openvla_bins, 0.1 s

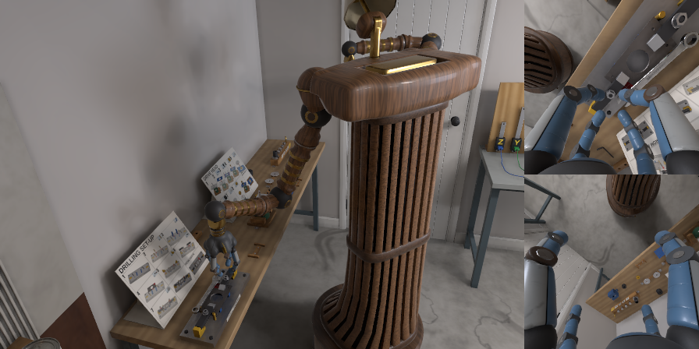R 478 -402 2131, 9 88 46, -94 -8 33, 195, tips 0 -110 179, 109 0 179, 0 109 179, -109 0 179. L -159 389 1607, 8 88 46, -41 45 -79, 43, tips 0 32 179, 31 0 179, 0 -31 179, -31 0 179. Base. Camera 1195, -8 -88 -46

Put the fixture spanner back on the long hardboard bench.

128 128 128 128 128 128 255 128 128 128 128 128 128 128 128 128 128 128 128 126 128 127 125 103 115 60 128 128 128 128 128 128 128 128 128 128 128 128 128 128 128
